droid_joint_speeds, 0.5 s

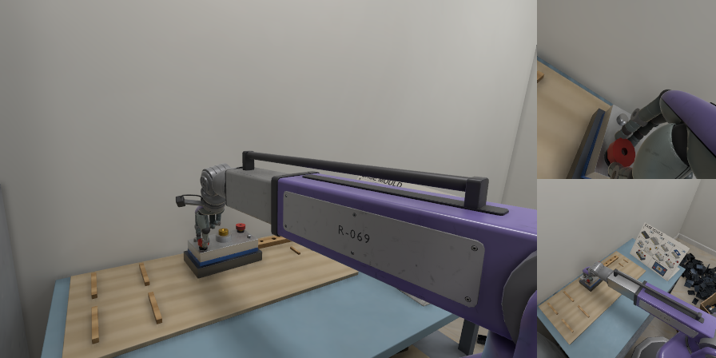R joints -22 86 143 -11 -51 20, 735 262 107, -1 1 -100, 99 11 -1, 23, tips 14 28 121, 24 65 123, 7 66 123, -8 29 69, -16 30 59. Torso joints 709. Base. Camera -63 308 473, 94 -27 -23, -27 -96 4

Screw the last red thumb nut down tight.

[-0.23, 0.01, 0.161, -0.73, -1.16, 2.17, 0.92, 0.000, 0.000, 0.000, 0.000, 0.000, 0.000, 0.000, 0.000, 0.000, 0.000, -0.001, -0.010, 0.000, 0.002, -0.003, 0.000, 0.000, 0.000, 0.000]
